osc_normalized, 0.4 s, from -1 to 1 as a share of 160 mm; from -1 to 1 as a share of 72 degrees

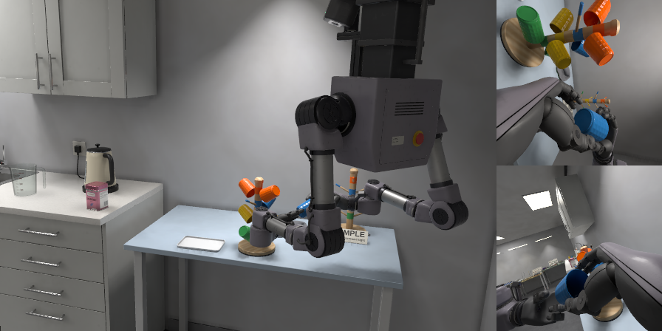R 341 -55 1053, 16 93 -34, 90 0 43, 51, tips 15 13 124, 23 78 126, 5 79 126, -12 43 55, -28 40 50. L 352 15 1027, -16 -93 33, -82 31 47, 63, tips 15 -8 125, 24 -86 126, 5 -85 125, -11 -40 66, -27 -38 60. Base. Camera -879 1054 1568, 81 -54 -22, -54 -84 3

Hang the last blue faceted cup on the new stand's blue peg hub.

[0.000, 0.000, 0.000, 0.000, 0.000, 0.000, 0.25, 0.000, 0.000, 0.000, 0.000, 0.000, 0.000, 0.000, 0.000, 0.000, 0.000, 0.000, 0.000, 0.000, 0.000, 0.000, -0.003, -0.043, 0.012, 0.000, 0.000, 0.000, -0.14, -0.002, -0.040, 0.005, -0.001, 0.029, 0.000, 0.000, 0.017, 0.000, 0.000, -0.001, -0.008, 0.000, -0.002, -0.008, 0.000, 0.000, 0.000]
